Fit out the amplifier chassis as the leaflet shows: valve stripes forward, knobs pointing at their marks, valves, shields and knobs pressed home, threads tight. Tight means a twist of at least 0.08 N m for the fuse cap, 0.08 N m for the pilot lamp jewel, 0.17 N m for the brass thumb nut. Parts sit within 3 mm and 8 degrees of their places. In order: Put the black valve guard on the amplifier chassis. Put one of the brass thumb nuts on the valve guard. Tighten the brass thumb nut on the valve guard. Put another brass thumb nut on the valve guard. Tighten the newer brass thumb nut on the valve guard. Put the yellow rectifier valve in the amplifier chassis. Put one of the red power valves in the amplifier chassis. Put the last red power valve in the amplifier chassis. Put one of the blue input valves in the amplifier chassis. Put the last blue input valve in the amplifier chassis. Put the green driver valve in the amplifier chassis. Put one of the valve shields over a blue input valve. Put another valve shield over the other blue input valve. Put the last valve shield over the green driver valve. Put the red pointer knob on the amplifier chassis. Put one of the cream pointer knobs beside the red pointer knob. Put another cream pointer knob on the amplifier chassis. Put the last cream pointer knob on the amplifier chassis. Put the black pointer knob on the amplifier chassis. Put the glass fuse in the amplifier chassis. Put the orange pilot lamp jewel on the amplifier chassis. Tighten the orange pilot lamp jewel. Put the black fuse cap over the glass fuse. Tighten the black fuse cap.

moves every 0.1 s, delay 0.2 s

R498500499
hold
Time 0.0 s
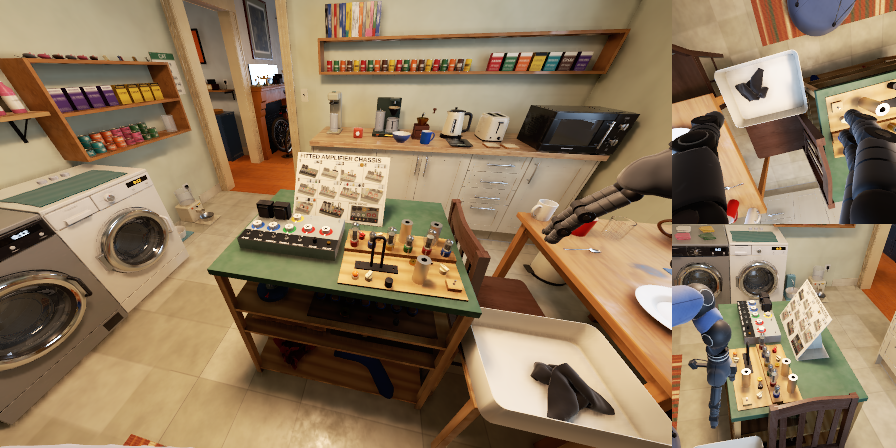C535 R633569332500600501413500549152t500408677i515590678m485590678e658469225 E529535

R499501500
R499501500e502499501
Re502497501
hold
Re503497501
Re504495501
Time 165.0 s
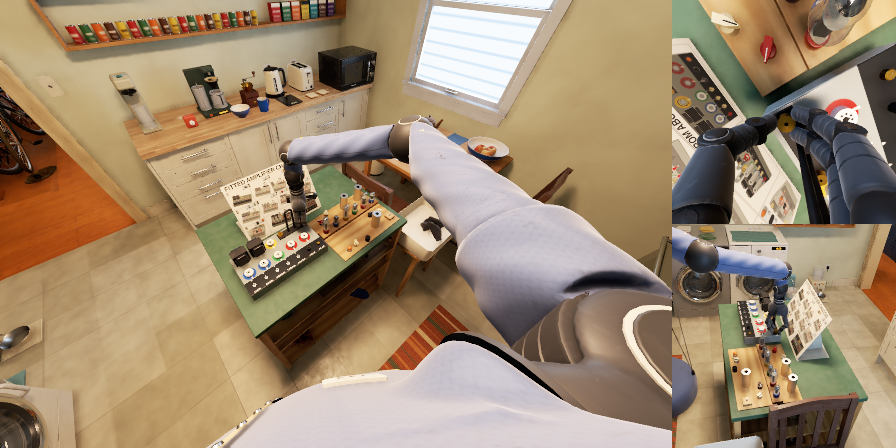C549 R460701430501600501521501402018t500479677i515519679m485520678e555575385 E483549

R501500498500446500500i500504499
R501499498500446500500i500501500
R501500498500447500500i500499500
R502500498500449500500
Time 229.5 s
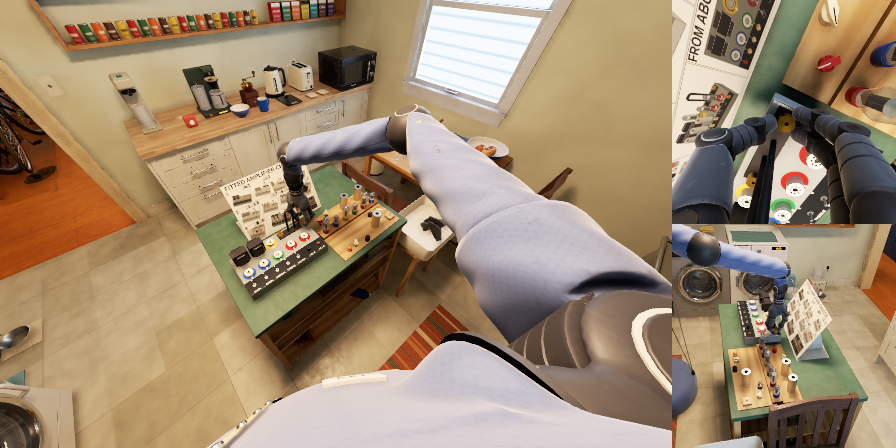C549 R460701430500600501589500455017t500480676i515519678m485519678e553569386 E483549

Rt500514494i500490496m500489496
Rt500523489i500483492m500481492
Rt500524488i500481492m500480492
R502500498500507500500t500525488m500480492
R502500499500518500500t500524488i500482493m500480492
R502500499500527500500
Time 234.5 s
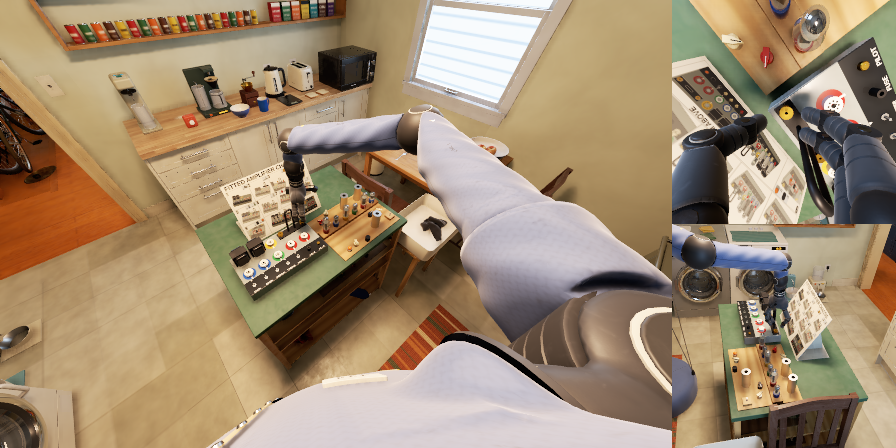C549 R462687431500600502504502400044t500466677i515532678m485533678e561566386 E483549

R556499516499462500500
R556502517499461500500
R555504515499462500500
R553504514500463500500
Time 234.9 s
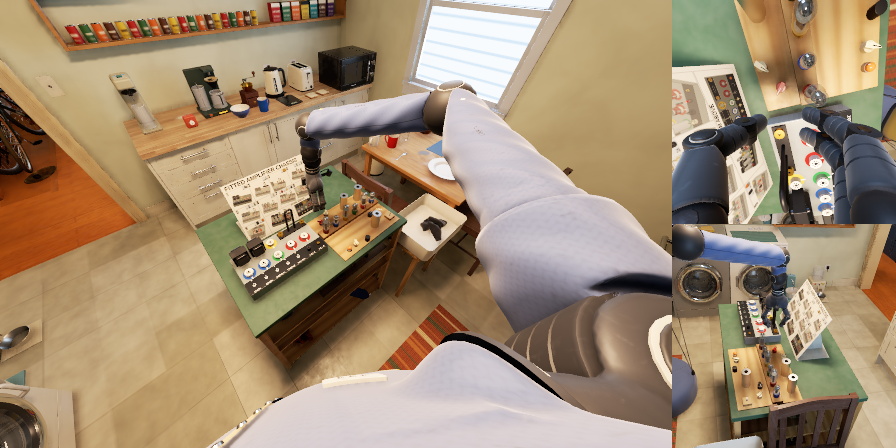C549 R481678437500600502548501412044t500466677i515532678m485533678e575555386 E483549

R548503513500467500500
R542503511500471500500
R534503509500476500500
R527502508500482500500
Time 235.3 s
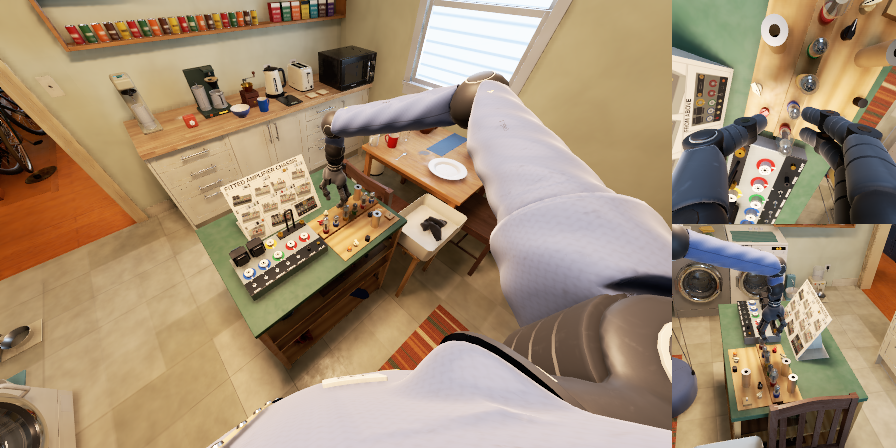C549 R502679443500600501586501448044t500466677i515532678m485533678e589551384 E483549

R519502505500488499500
R512501502500492500500
R507501500500496500500
hold
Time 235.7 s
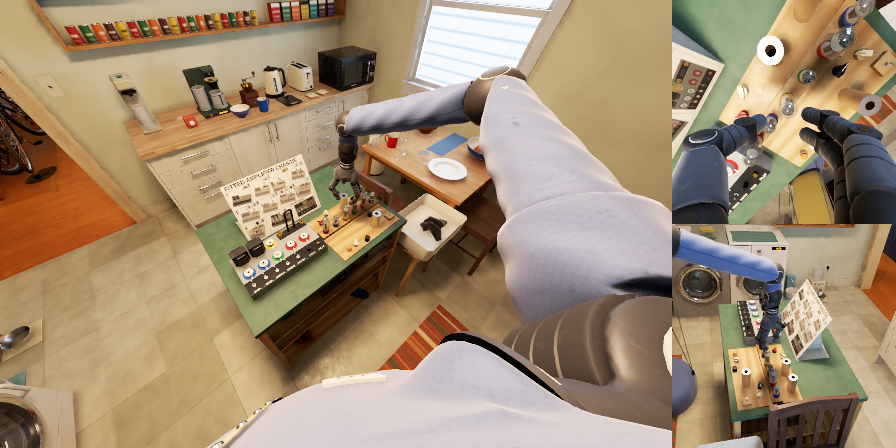C549 R513680447500600500597500474044t500466677i515532678m485533678e594548382 E483549

hold
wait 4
R501505499
R500510498
R500519498501500500500
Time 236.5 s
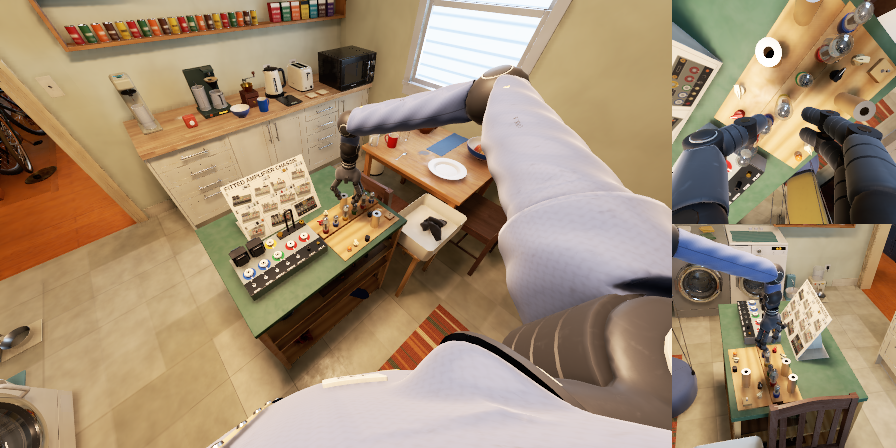C549 R514680447500600500597500478044t500466677i515532678m485533678e595548382 E483549

R500526498
R500529498
R501527499
R501523499
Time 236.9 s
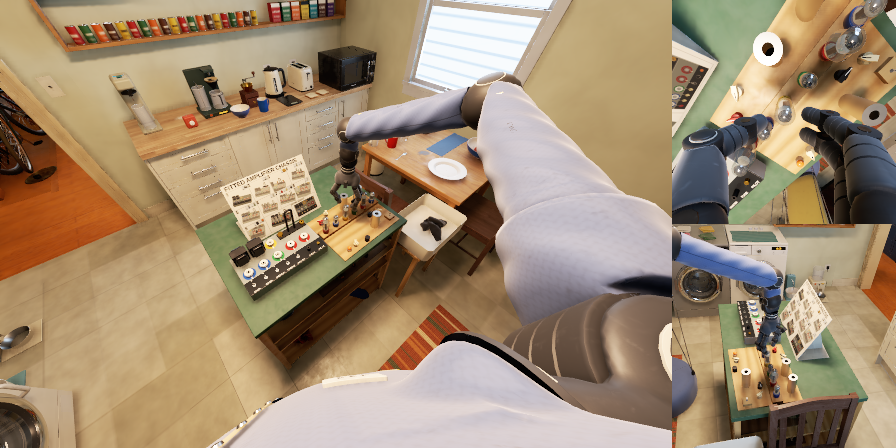C549 R514687447500600501597500478044t500466677i515532678m485533678e593552383 E483549

R501517498
R502512498
R502507499
hold
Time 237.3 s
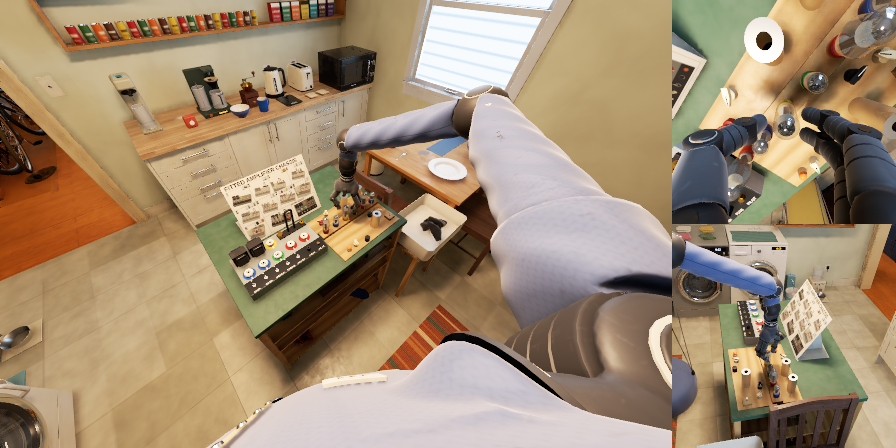C549 R514697447500600501597500478044t500466677i515532678m485533678e591558383 E483549

R501501499
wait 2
R502501499t500505500i500495500m500494500
hold
Rt500505500i500495500m500494500
